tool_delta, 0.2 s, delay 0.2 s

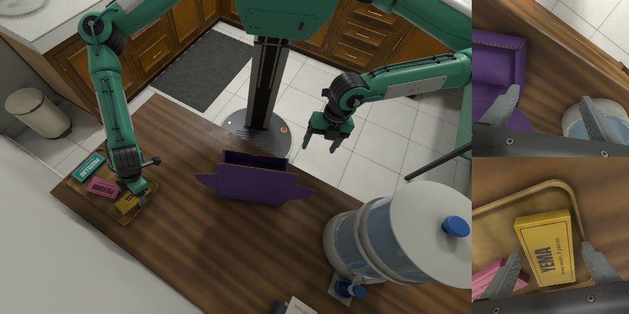R -345 779 244, -20 95 -23, 75 0 -66, 78. L 283 604 353, -3 98 -20, 99 1 -15, 78. Base. Camera 806, 2 89 46, 100 -3 0

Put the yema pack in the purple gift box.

R500500499500499500471 L500500500 B500500500
